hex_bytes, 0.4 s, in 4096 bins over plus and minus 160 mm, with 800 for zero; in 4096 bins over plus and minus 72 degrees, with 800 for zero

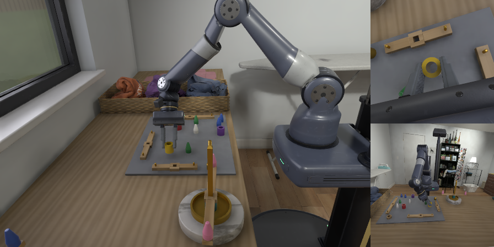R -83 465 779, -3 82 -57, -100 0 5, 29. Camera 524, -2 44 90, 100 5 0

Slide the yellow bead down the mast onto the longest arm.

BE065070D800800800D1E
